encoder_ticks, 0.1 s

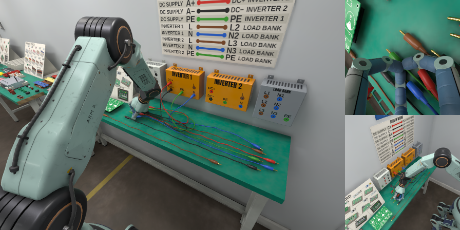R joints -19 40 91 -125 -40 -115, 489 339 6, 0 61 -79, 0 -79 -61, 2, tips 0 -6 130, 10 2 132, -10 2 133. Torso joints 189. Camera -2 -275 519, 66 47 -58, 55 -84 -6
1827,2500,3080,626,1588,744,2,0,-6,130,10,2,132,-10,2,133,189

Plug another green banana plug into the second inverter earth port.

1826,2491,3084,621,1585,752,0,0,0,126,-5,-3,122,5,-2,123,189
